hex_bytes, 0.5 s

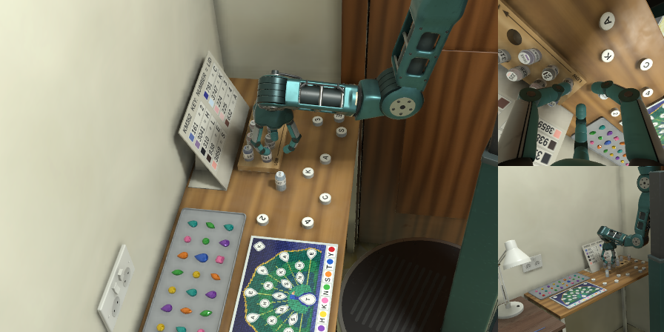R -42 1163 1131, -1 100 0, 8 0 -100, 39, tips 0 -28 153, 24 14 153, -24 14 153. Base. Camera 1258, -7 74 67, 100 9 0

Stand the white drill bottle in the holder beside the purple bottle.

815A8F8E78058098A9BCF800800800800800800800800800800800800
